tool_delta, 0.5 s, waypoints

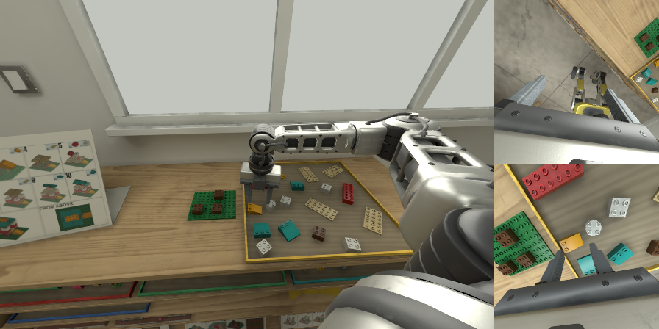R 37 389 367, -1 100 0, 99 1 -16, 49. L -348 63 41, 0 100 0, 84 0 54, 110. Base. Head -33 35. Camera 460, 0 57 82, 100 0 0

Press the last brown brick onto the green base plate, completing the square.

R444687510499500534500 L500500500500500500500 B500500500
